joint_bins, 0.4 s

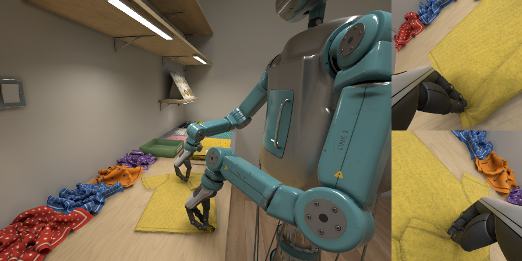R joints 29 35 -50 94 28 -72 42, 427 -207 805, -31 -2 -95, 95 4 -31, 0, tips 12 50 120, 21 52 124, 3 57 126. L joints 17 21 -53 107 7 -87 57, 337 90 805, -30 -2 -95, -95 -4 30, 0, tips 11 -46 124, 21 -48 125, 2 -51 127. Torso joints 391. Base. Camera 336 620 1220, 6 -97 -22, -100 -7 1

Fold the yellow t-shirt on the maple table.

128 128 128 128 128 128 128 0 128 128 128 128 128 128 128 128 128 126 129 127 130 127 127 129 1 128 128 128 128 128 128 128 128 128 128 128 128 128
